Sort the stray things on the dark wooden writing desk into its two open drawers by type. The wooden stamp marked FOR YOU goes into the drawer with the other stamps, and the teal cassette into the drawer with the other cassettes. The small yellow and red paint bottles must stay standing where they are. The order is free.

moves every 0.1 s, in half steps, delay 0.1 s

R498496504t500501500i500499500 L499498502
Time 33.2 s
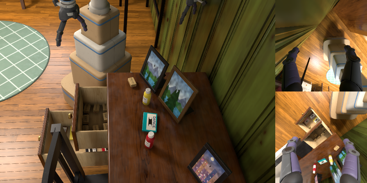C549 R448672472501600500564500577126t500426646i500574647e402571478 L594705577500600500437500423126t500575646i500426647e545668620

R507496503498496499500t500512500i500488500
R519496502497490497500 L495500502
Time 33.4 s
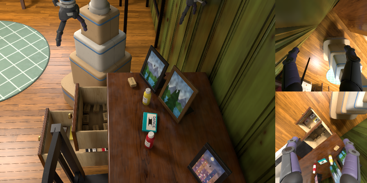C549 R448672472501600500563500578125t500429647i500570647e402571478 L593705577500600500437500423126t500575646i500426647e545668620

R535494501496482494500t500511499i500489499 L490502502
R547492498494476493500t500507499i500490499 L487506500
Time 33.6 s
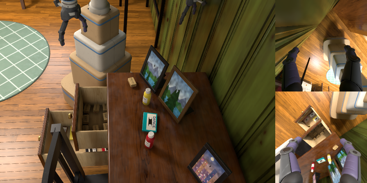C549 R452672472503600499558499581107t500438646i500561647e405571477 L593706577500600500437500423126t500575646i500426647e545668620

R558490498493472490500t500506500i500489500 L485508500
R565490497492468488500t500505500i500488500 L481508498
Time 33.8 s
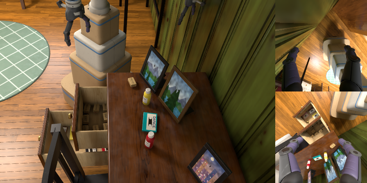C549 R458671471506600497550500587096t500442646i500555646e409570477 L591707577500600500437500423126t500575646i500426647e544669620

R565490497493468486500t500506500i500488500 L479508497
R563490496495468487500t500507500i500489500 L477510498
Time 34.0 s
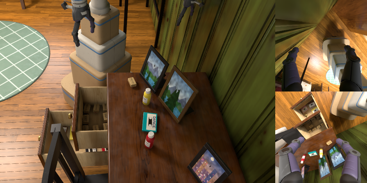C549 R465670470511599495539500592086t500445646i500548647e412569477 L589708576500600500437500423126t500575646i500426647e542670621

R565490497495466487500t500508500i500495500 L477510498
R565490497496466485500t500508500i500496500 L478510499
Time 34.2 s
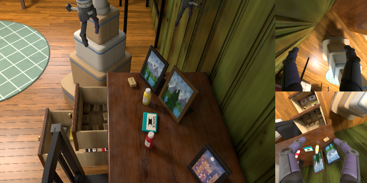C549 R472669469516599495527500596076t500450646i500543647e416569477 L586709575500600500437500423126t500575646i500426647e541671621

R565490497498468486500t500508500 L480510500
R566490495498468486500t500499500i500494499 L483508499
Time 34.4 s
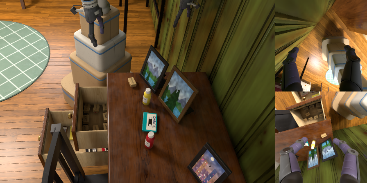C549 R479669469521598497515500599070t500455646i500542647e418569476 L584711575500600500437500423126t500575646i500426647e539672622

R566490495499468484500t500503500i500486499 L487504499
R566490495499466484500t500502500i500498500 L491502500
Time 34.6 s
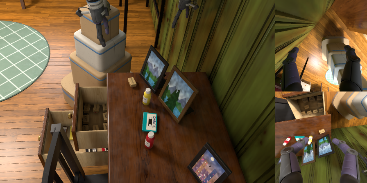C549 R487668468526596499503500600065t500455646i500537646e421570475 L583711575500600500437500423126t500575646i500426647e538672622

R566490495500466485500t500504500i500504501e525526485 L495500502
R566490495502468486500e525530483
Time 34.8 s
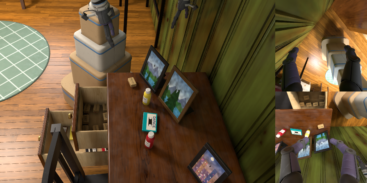C549 R494667467531595503490500600062t500458646i500536646e424572474 L582712575500600500437500423126t500575646i500426647e538673622

R564490495502470486500i500505500
R562490496502470486500
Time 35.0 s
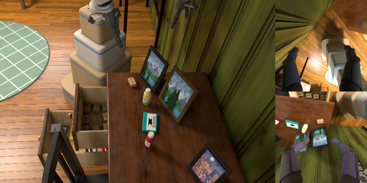C549 R499667466534594507482500598065t500458646i500539647e426574473 L582712575500600500437500423126t500575646i500426647e538673622

R552490498501474487500
R538492498502480490500
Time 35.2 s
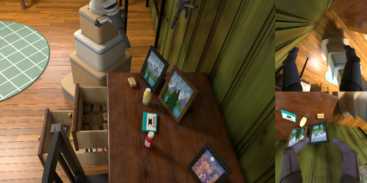C549 R506666466537592512471500596066t500458646i500541647e430575473 L582712575500600500437500423126t500575646i500426647e538672622

R524494500501488494500
R510496502502494496500
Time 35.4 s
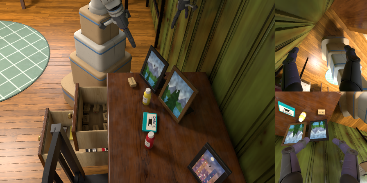C549 R510665465539591515464500593066t500458646i500541646e433577473 L582712575500600500437500423126t500575646i500426647e538673622

hold
hold
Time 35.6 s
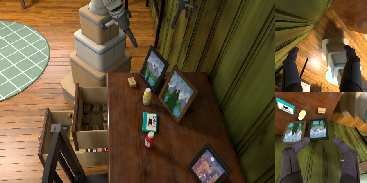C549 R511665465540590516463500593066t500458646i500541646e433577473 L582712575500600500437500423126t500575646i500426647e538673622

hold
hold
R498496504
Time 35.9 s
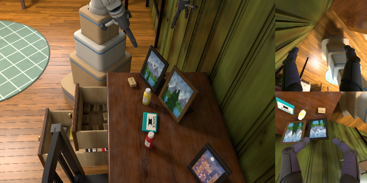C549 R510665465540590516463500593066t500458646i500541646e433577473 L582712575500600500437500423126t500575646i500426647e538673622

R497494505 L500496504
hold
hold
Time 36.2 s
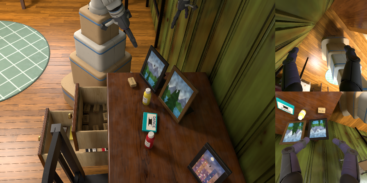C549 R510665466540590516463500593066t500458646i500541646e433577473 L582712575500600500437500423126t500575646i500426647e538673622

L498498504
hold
R498500504 L499500502
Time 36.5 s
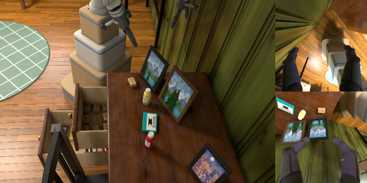C549 R510665466540590516463500593066t500458646i500541646e433577473 L582712575500600500437500423126t500575646i500426647e538673623

R498506504e508508502 L499506502e503508497
R499516502e509516504 L499516502e505518498
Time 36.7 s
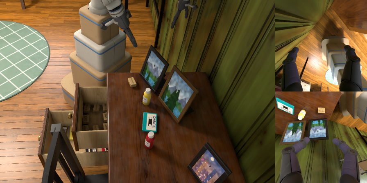C549 R510665466540590516463500593066t500458646i500541646e433577473 L582712575500600500437500423126t500575646i500426647e538673623

R501526503e509528504 L498528504e505530498
R500534504e508536502 L499536502e505536498
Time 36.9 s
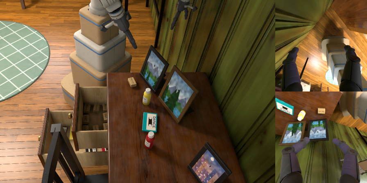C549 R510669466540590516463500593066t500458646i500541646e433580473 L582715575500600500437500423126t500575646i500426647e538676623

R498544504e509544500 L498546504e503542499
R499552502e510546498 L501552503e503542499
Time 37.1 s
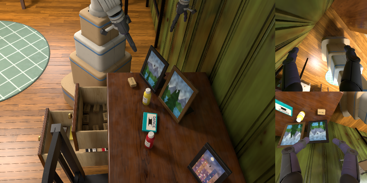C549 R510673466540590516463500593066t500458646i500541646e434582473 L582719575500600500437500423126t500575646i500426647e538679623

R499548502e509544500 L501548503e503542499
R498540504e506542501 L499540502e503542497
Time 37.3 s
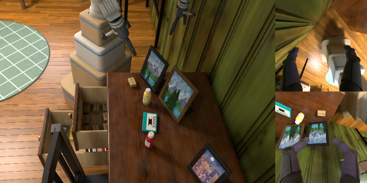C549 R510679466540590516463500593066t500458646i500541646e434586473 L582725575500600500437500423126t500575646i500426647e538683623

R498536504e504542500 L498536504e503542497
R499538502e507544499 L498540504e503542497
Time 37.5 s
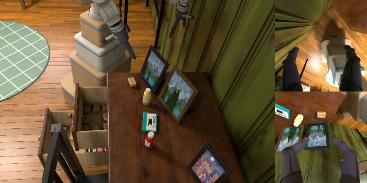C549 R510683466540590516463500593066t500458646i500541646e434591473 L582729575500600500437500423126t500575646i500426647e539688623

R499542502e507546499 L499544502e503542497
R499542502e507544499 L499542502e503542497
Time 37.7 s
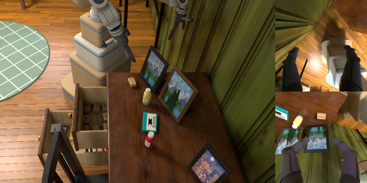C549 R510688466540590516463500593066t500458646i500541646e434595473 L582734575500600500437500423126t500575646i500426647e539693623

R498538504e507542499 L499538502e503540497
R500538504e507542499 L499540502e503540497
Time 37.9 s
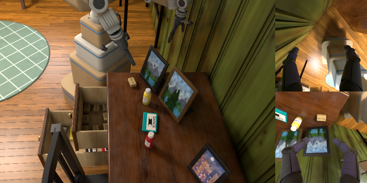C549 R510692466540590516464500593066t500458646i500541646e435600473 L582739575500600500437500423126t500575646i500426647e539698623

R500538504e507542499 L499538502e503540497
R499534502e505540498 L499534502e503540497
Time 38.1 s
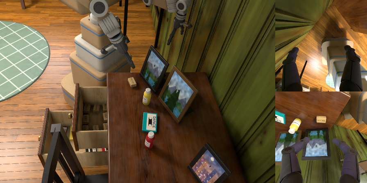C549 R510697466540590516464500593066t500458646i500541646e435604473 L582744575500600500437500423126t500575646i500426647e539702624

R499536502e505540498 L498538504e503540497
R498540504e507544499 L498542504e503542497
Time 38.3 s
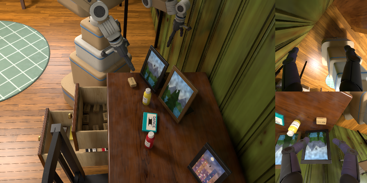C549 R510701466540590516464500593066t500458646i500541646e435608473 L582747575500600500437500423126t500575646i500426647e539706623

R499538502e507542499 L499540502e503542497
R499536502e505542498 L499538502e504542495
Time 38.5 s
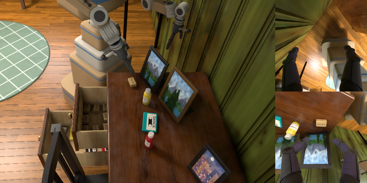C549 R510707466540590516463500593066t500458646i500541646e435614472 L582753575500600500437500423126t500575646i500426647e540714624

R498536504e505542498 L499538502e501542494
R498538504e505544498 L499538502e497544492
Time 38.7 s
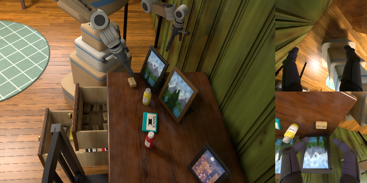C549 R510711466540590516463500593066t500458646i500541646e435619472 L582758575500600500437500423126t500575646i500426647e540718624

R499540502e508544497 L499540502e493544490
R499540502e508544497 L499540502e490546489
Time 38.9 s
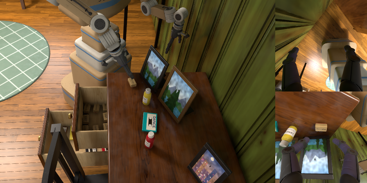C549 R510714466540590516463500593066t500458646i500541646e435621472 L582761575500600500437500423126t500575646i500426647e539721623

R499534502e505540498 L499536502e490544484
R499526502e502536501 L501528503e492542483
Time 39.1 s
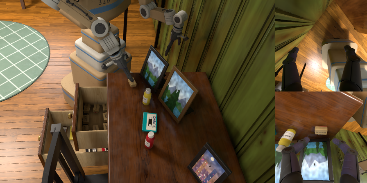C549 R510719466540590516463500593066t500458646i500541646e435625472 L582765575500600500437500423126t500575646i500426647e538726622

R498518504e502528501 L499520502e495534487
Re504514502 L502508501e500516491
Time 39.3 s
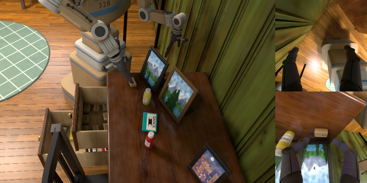C549 R510722466540590516464500593066t500458646i500541646e434630472 L582769575500600500437500423126t500575646i500426647e537732620

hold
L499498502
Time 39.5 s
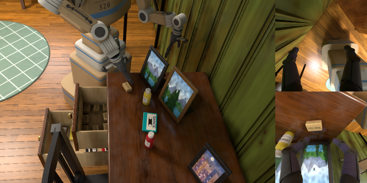C549 R510722466540590516464500593066t500458646i500541646e434630472 L582769575500600500437500423126t500575646i500426647e537733620

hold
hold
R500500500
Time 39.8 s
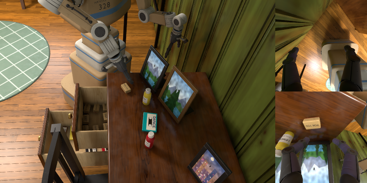C549 R510722466540590516464500593066t500458646i500541646e434630472 L582769575500600500437500423126t500575646i500426647e537733620

R497502492497496501500
R493506481496490505500e514514493
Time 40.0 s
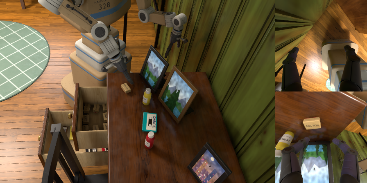C549 R510722466540590516463500593066t500458646i500541646e435630472 L582769575500600500437500423126t500575646i500426647e537733620

R490514469497484507500e518524489
R488524464497480507500e525530489
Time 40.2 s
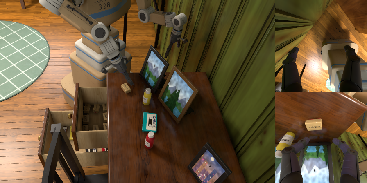C549 R509723463537591516459500591066t500458646i500541646e436633471 L582769575500600500437500423126t500575646i500426647e536732620

R488532470497482507500e525532489
R490536480496486505500
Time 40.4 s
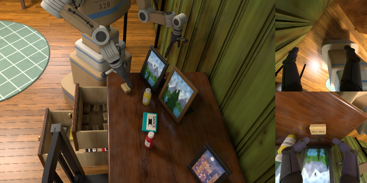C549 R508727458533593518452500588066t500458646i500541646e438636470 L582769575500600500437500423126t500575646i500426647e536733620

R497532492497492503500
R504526502
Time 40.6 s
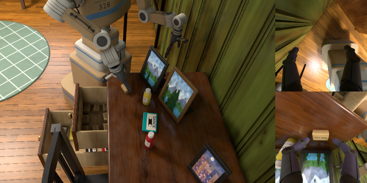C549 R507730457531593519449500586066t500458646i500541646e439637469 L582769575500600500437500423126t500575646i500426647e536732620

R506518507
R504510506
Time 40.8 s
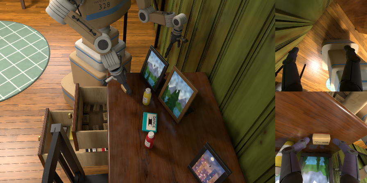C549 R507733457530594518448500585066t500458646i500541646e441639469 L582769575500600500437500423126t500575646i500426647e536732620

hold
hold
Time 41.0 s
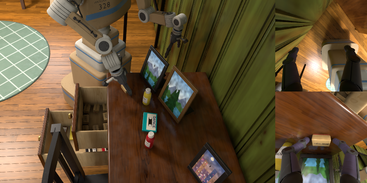C549 R508735457530594518448500585066t500458646i500541646e442640469 L582769575500600500437500423126t500575646i500426647e536732620

Rt500506500i500494500
Rt500512500i500488500
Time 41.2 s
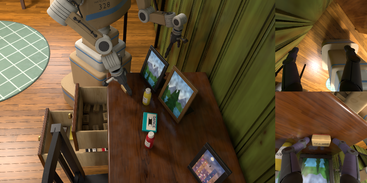C549 R508735457530593518448500585065t500460646i500541646e442640469 L582769575500600500437500423126t500575646i500426647e536732620

Rt500512500
Rt500512500i500488500
